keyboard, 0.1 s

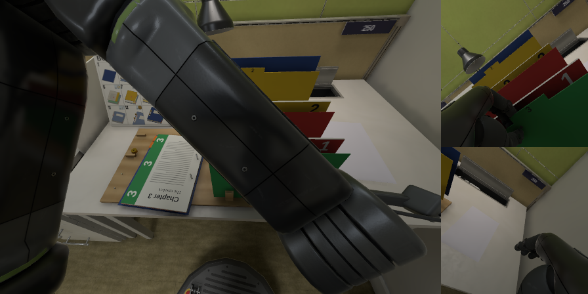R 527 114 94, 0 100 0, 22 0 98, 96, tips 15 -12 123, 21 106 124, 4 106 125, -13 107 122, -28 104 102. L 107 280 206, 2 92 39, -4 39 -92, 0, tips 15 -41 123, 24 -53 125, 6 -53 124, -10 -40 62, -21 -40 55. Base. Head 13 40. Camera 497, -3 76 65, 100 4 0

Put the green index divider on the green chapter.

L> ring 0 0 -2 little 0 0 -2
